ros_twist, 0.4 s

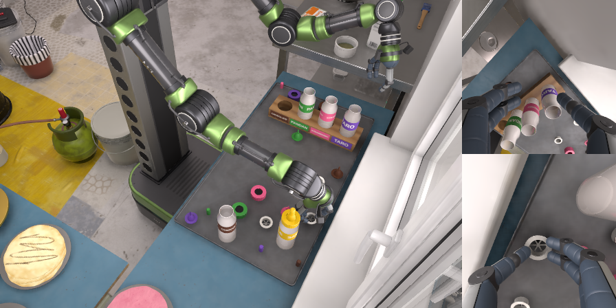R 738 -154 40, -1 0 -100, -78 -63 0, 22, tips 0 -20 145, 12 19 147, -12 19 146. L 696 316 240, 0 0 -100, 74 -67 -1, 51, tips 0 35 146, 12 -33 146, -12 -33 146. Base. Camera 885 -777 1137, -36 49 -79, 81 59 -1

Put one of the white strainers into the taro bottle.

right_twist: {linear: {x: -0.025, y: 0.147, z: 0.108}, angular: {x: 0.00, y: -0.01, z: 0.09}}
right_gripper: {position: 0.006}
right_thumb: {thumb_x: 0.000, thumb_y: 0.009, thumb_z: -0.006}
right_index: {index_x: 0.000, index_y: -0.008, index_z: -0.003}
right_middle: {middle_x: 0.000, middle_y: -0.008, middle_z: -0.003}
left_twist: {linear: {x: 0.012, y: 0.058, z: 0.029}, angular: {x: 0.01, y: 0.02, z: 0.09}}
left_gripper: {position: 0.051}
left_thumb: {thumb_x: 0.000, thumb_y: 0.000, thumb_z: 0.000}
left_index: {index_x: 0.000, index_y: 0.000, index_z: 0.000}
left_middle: {middle_x: 0.000, middle_y: 0.000, middle_z: 0.000}
cmd_vel: {linear: {x: 0.000, y: 0.000}, angular: {z: 0.000}}
